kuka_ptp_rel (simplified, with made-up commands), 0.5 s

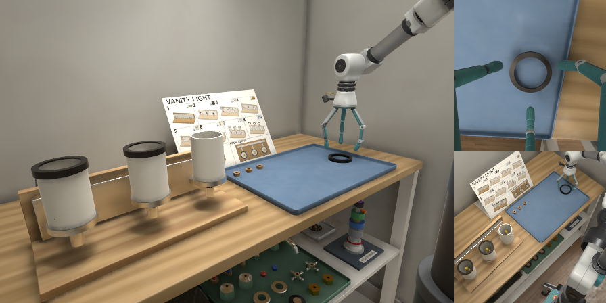R joints 73 77 -111 55 -70 57 -79, 420 -680 64, 0 0 -100, -61 -79 0, 100, tips 0 -56 199, 49 28 199, -49 29 199. Torso joints 519. Base. Camera 36 349 369, 66 -69 -30, -73 -68 -3

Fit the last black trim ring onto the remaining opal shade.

PTP_REL {A1 -1.38, A2 -0.78, A3 0.10, A4 -1.22, A5 1.21, A6 -0.83, A7 -0.89}
GRIP(100.6)
